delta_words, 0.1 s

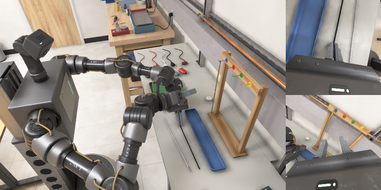R 146 533 645, 88 11 47, 42 -65 -64, 40. L 132 841 758, 11 84 -54, -98 -1 -20, 4. Camera 1656, -5 64 77, 100 8 0

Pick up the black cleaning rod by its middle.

R left 5 away 3 tipnear 1 ccw 1 tipright 1 L up 15 tipaway 0 close 4
